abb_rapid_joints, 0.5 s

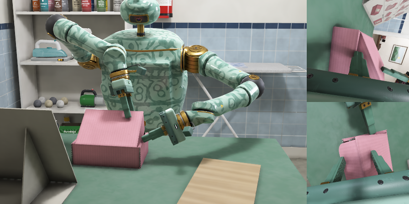R joints 133 9 -118 96 125 -55 -1, 519 52 146, 21 30 -93, 97 3 23, 62. L joints 80 52 -81 94 144 -38 24, 586 121 85, 29 -87 -39, -2 -41 91, 0. Torso joints 233. Base. Camera 1764 374 500, -95 -18 -24, -19 98 0
T_ROB_R: MoveAbsJ [132.9,9.0,-117.8,96.1,125.2,-55.0,-0.8], vmax, fine, tool0;
T_ROB_R: g_MoveTo 62.3;
T_ROB_L: MoveAbsJ [79.9,52.4,-80.7,94.3,144.1,-38.0,24.2], vmax, fine, tool0;
T_ROB_L: g_MoveTo 0.0;
Set_torso [232.7];
Set_base [0.0,0.0,0.0];

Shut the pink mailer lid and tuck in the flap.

T_ROB_R: MoveAbsJ [133.2,7.1,-122.4,99.1,110.8,-47.2,6.1], vmax, fine, tool0;
T_ROB_R: g_MoveTo 51.4;
T_ROB_L: MoveAbsJ [80.1,51.9,-81.7,93.8,143.1,-38.0,24.7], vmax, fine, tool0;
T_ROB_L: g_MoveTo 0.1;
Set_torso [231.7];
Set_base [0.1,-0.2,0.0];
